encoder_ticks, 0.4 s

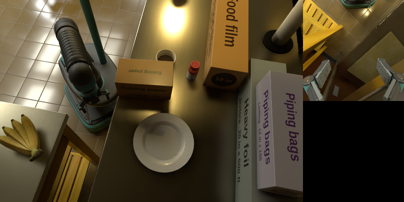R joints 10 4 70 0 106 -10, 484 -71 903, 0 0 -100, 0 100 0, 96. Torso joints 121. Camera 939 -105 1760, -35 25 -90, 56 83 1
2156,2097,2844,2048,3252,1939,96,121

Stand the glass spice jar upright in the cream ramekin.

2156,2091,2866,2048,3235,1940,96,156
